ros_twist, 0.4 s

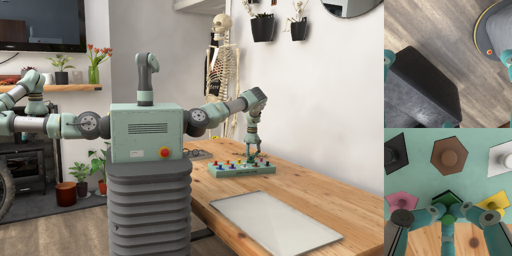R 397 -647 73, 0 0 -100, 45 89 0, 8, tips 0 -12 146, 9 6 146, -12 7 146. L 277 458 287, 0 0 -100, 0 -100 0, 142, tips 0 82 147, 71 -41 147, -71 -41 147. Base. Camera -1198 114 609, 95 -24 -21, -24 -97 2

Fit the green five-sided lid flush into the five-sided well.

right_twist: {linear: {x: 0.001, y: 0.000, z: -0.026}, angular: {x: 0.00, y: 0.00, z: 0.01}}
right_gripper: {position: 0.011}
right_thumb: {thumb_x: 0.000, thumb_y: 0.000, thumb_z: 0.000}
right_index: {index_x: 0.000, index_y: 0.000, index_z: 0.000}
right_middle: {middle_x: 0.000, middle_y: 0.000, middle_z: 0.000}
left_twist: {linear: {x: 0.000, y: 0.000, z: 0.000}, angular: {x: 0.00, y: 0.00, z: 0.00}}
left_gripper: {position: 0.142}
left_thumb: {thumb_x: 0.000, thumb_y: 0.000, thumb_z: 0.000}
left_index: {index_x: 0.000, index_y: 0.000, index_z: 0.000}
left_middle: {middle_x: 0.000, middle_y: 0.000, middle_z: 0.000}
cmd_vel: {linear: {x: 0.000, y: 0.000}, angular: {z: 0.000}}
